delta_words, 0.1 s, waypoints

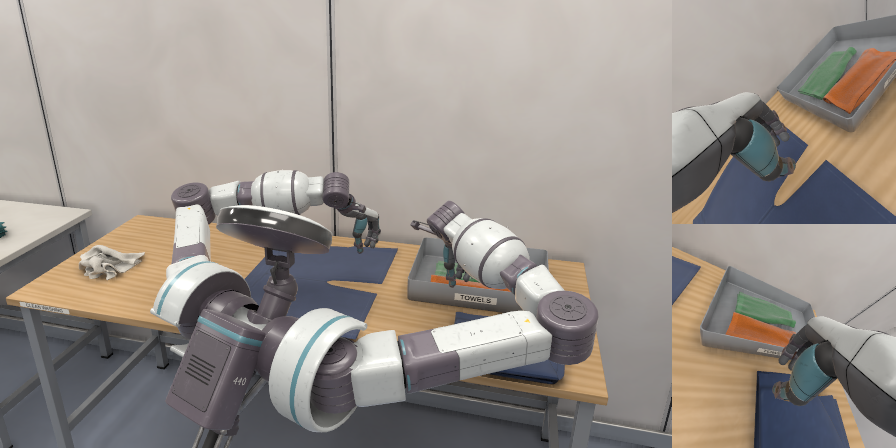R 339 829 1514, 0 100 -1, 65 1 76, 34, tips 21 31 153, 30 85 154, 5 85 154. L 81 827 1742, 1 100 0, -65 0 -76, 33, tips 22 -31 153, 30 -84 155, 6 -85 155. Base. Camera 1799, -1 40 92, 100 2 0

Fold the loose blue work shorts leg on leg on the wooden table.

R right 1 up 1 close 1t500500500i500500500m500500500 L right 1 up 1 open 1t500500500i500500500m500500500 B493521490
